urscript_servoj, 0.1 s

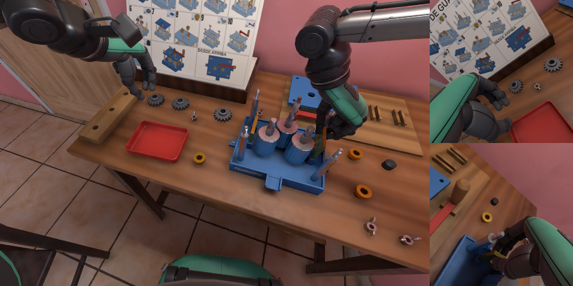R joints 121 36 -120 105 99 -105 166, 442 -205 925, -4 7 -100, -26 -96 -5, 3, tips 15 38 125, 23 55 125, 6 56 125, -10 43 56, -22 42 51. L joints 126 74 -110 130 72 -65 52, 464 207 993, 0 -1 -100, -99 17 0, 18, tips 15 -30 125, 24 -63 125, 6 -64 126, -9 -41 66, -21 -39 59. Torso joints 226. Base. Head 6 46. Camera 141 8 1266, 58 8 -81, 11 -99 -2
servoj([2.1158, 0.6346, -2.0857, 1.8333, 1.7362, -1.8278, 2.8948]) # right
rq_move(247) # right
set_thumb([0.015, 0.038, 0.125]) # right
set_index([0.023, 0.055, 0.125]) # right
set_middle([0.006, 0.056, 0.125]) # right
set_ring([-0.010, 0.043, 0.056]) # right
set_little([-0.022, 0.042, 0.051]) # right
servoj([2.1983, 1.2858, -1.9251, 2.2735, 1.2530, -1.1328, 0.9099]) # left
rq_move(207) # left
set_thumb([0.015, -0.030, 0.125]) # left
set_index([0.024, -0.063, 0.125]) # left
set_middle([0.006, -0.064, 0.126]) # left
set_ring([-0.009, -0.041, 0.066]) # left
set_little([-0.021, -0.039, 0.059]) # left
set_torso([0.226])
set_base([0.000, 0.000, 0.0000])
set_head([0.1109, 0.8036])

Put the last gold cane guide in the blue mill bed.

servoj([2.0969, 0.6160, -2.0870, 1.7982, 1.7443, -1.8331, 2.8727]) # right
rq_move(255) # right
set_thumb([0.016, 0.053, 0.119]) # right
set_index([0.021, 0.047, 0.122]) # right
set_middle([0.005, 0.049, 0.121]) # right
set_little([-0.021, 0.041, 0.051]) # right
rq_move(208) # left
set_thumb([0.015, -0.031, 0.125]) # left
set_ring([-0.010, -0.040, 0.066]) # left
set_base([0.000, 0.000, 0.0005])
